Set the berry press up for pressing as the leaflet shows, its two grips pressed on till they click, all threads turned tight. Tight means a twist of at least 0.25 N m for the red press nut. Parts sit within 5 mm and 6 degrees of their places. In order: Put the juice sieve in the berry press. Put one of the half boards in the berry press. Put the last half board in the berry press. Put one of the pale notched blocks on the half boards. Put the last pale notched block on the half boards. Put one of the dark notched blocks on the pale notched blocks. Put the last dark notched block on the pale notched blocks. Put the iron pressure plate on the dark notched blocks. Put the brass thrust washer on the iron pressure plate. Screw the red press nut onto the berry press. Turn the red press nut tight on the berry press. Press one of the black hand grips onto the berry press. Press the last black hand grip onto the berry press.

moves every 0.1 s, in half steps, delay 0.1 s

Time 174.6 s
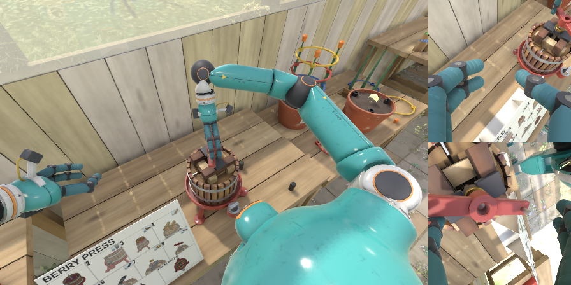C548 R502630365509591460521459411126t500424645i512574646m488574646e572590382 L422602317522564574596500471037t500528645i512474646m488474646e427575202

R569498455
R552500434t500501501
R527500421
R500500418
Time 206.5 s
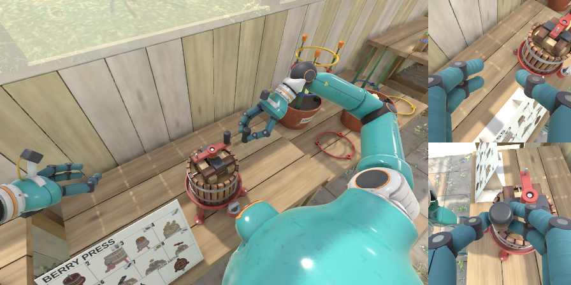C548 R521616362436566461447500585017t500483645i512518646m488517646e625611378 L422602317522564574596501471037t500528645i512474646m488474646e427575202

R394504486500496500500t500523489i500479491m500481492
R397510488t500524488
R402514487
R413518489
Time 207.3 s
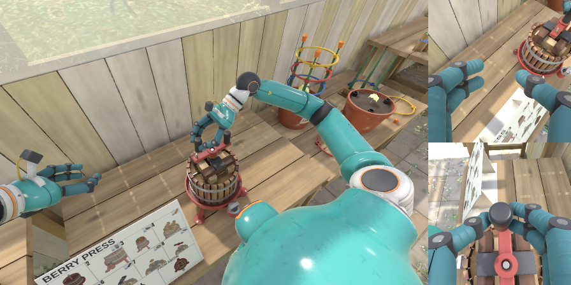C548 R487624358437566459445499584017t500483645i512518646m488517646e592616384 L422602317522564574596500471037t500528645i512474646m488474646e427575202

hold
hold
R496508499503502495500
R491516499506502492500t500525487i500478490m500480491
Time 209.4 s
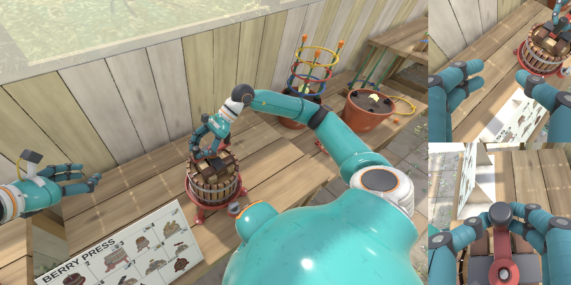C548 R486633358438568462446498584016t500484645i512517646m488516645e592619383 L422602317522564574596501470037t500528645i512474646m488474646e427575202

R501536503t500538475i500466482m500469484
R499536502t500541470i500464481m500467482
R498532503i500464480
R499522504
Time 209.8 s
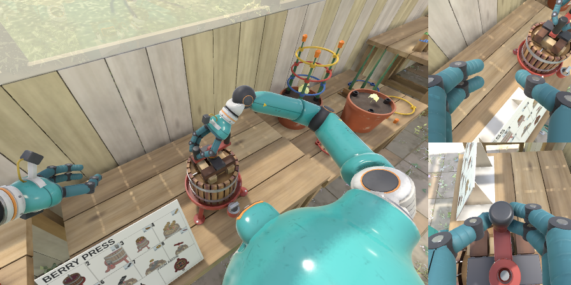C548 R486634357437568462446498584015t500485644i512517646m488516645e592620383 L422603317522564574596500471037t500528645i512474646m488474646e426576202

R499512504
R499502504
R499494504
R498492503
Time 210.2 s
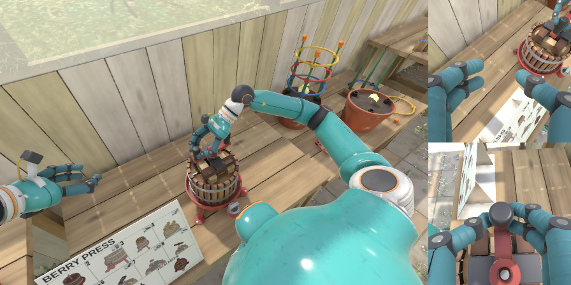C548 R486633357439569462446499584015t500484644i512517646m488516645e591619384 L422603317523564574596500471037t500528645i512474646m488474646e426576202

R498492503500500500500
hold
hold
hold
R499496504
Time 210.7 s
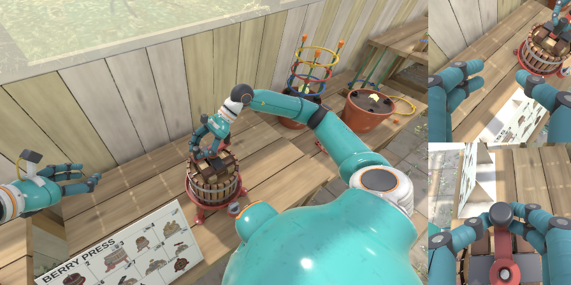C548 R486633357440570462446499584015t500484644i512517646m488516645e591619384 L422602317522564574596501471037t500528645i512474646m488474646e427575202

R499500504t500533480i500472487m500474488
Rt500512495i500490497m500490497
Rt500499500i500501500m500501500
Rt500498500i500502500m500502500
Rt500498500i500503500m500503500
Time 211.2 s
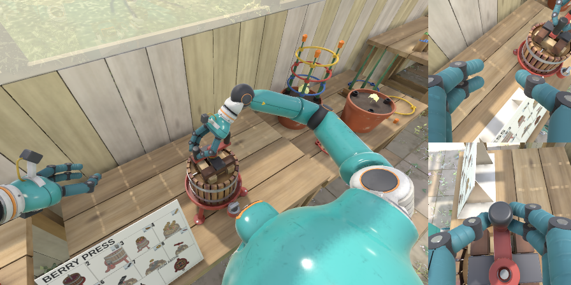C548 R486633358439569462446499584019t500481645i512519647m488517646e591619384 L422602317522564574596501471037t500528645i512474646m488474646e427575202

Rt500498500i500504500m500504500
Rt500496500i500504500m500505501
Rt500495501
Ri500502500m500503501
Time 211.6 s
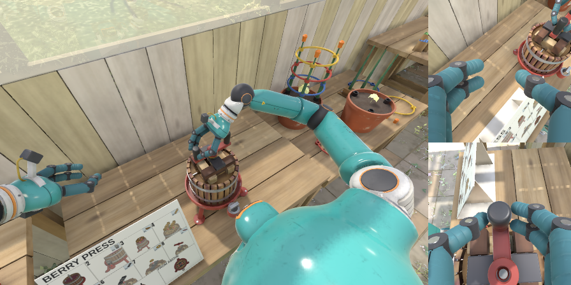C548 R486633358439569462446499584027t500478645i512523647m488522646e591619384 L422602317522564574596500471037t500528645i512474646m488474646e427575202

hold
Ri500501500m500502500
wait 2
R508480503
R516458508
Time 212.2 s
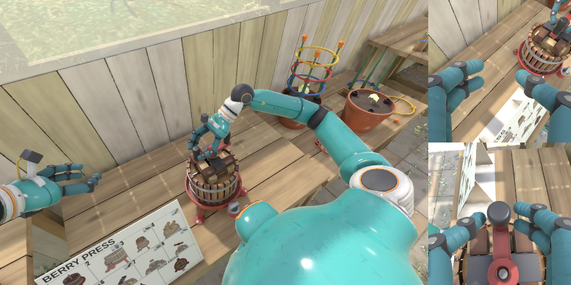C548 R486633358439569461446499584032t500475646i512524647m488524646e592618384 L422602317522564574596500471037t500528645i512474646m488474646e427575202

R522442510
R524438507t500496500i500504500m500504500
R526430498t500487500i500513500m500512500
R529426489t500480500i500520500m500520500
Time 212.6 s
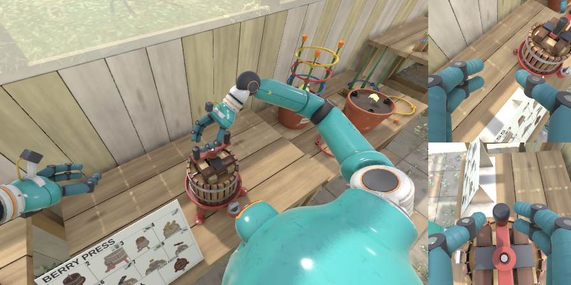C548 R491620360439569462446499584036t500473646i512526647m488526646e594611385 L422602317522564574596500471037t500528645i512474646m488474646e427575202

R535420478t500480500i500520500m500520500
R537418467500498500500t500487500
R537418463e512446501
R536422464m500502500
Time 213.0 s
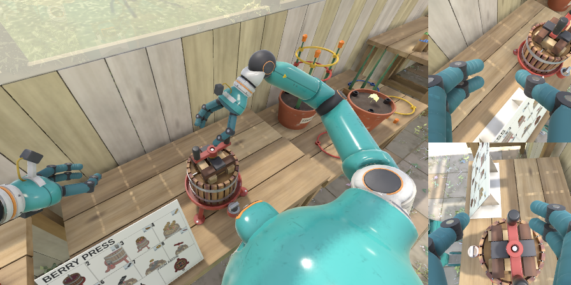C548 R498603354439569462446499584077t500452646i512547647m488547647e597601385 L422602317522564574596500471037t500528645i512474646m488474646e427575202

R529438471
R519456479
R510478490
hold
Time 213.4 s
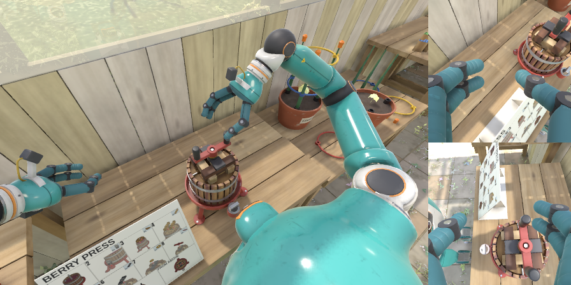C548 R503591349439569462446499584080t500451646i512548647m488548647e598595385 L422602317522564574596500471037t500528645i512474646m488474646e427575202

hold
hold
hold
hold
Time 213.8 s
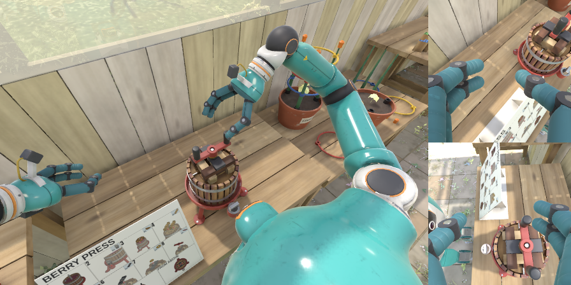C548 R504591349439569462446499584080t500451646i512548647m488548647e597595385 L422602317522564574596500471037t500528645i512474646m488474646e427575202

hold
hold
hold
hold
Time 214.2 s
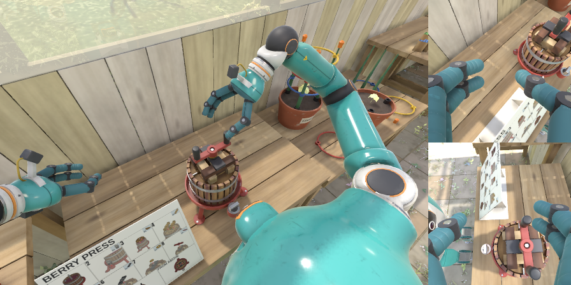C548 R504591349439569462446499584080t500451646i512548647m488548647e597595385 L422602317522564574596500471037t500528645i512474646m488474646e427575202

done
